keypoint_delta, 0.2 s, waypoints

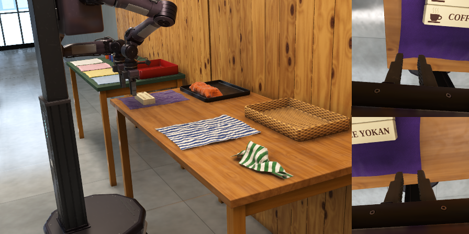R -243 507 2031, 0 100 0, 37 0 -93, 23. L -317 507 2218, 0 100 0, 37 0 -93, 23. Base. Camera 588, -2 30 95, 100 6 0

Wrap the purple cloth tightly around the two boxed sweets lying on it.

R493511497500499500500499500 L492510498501501500501501500 B500500500
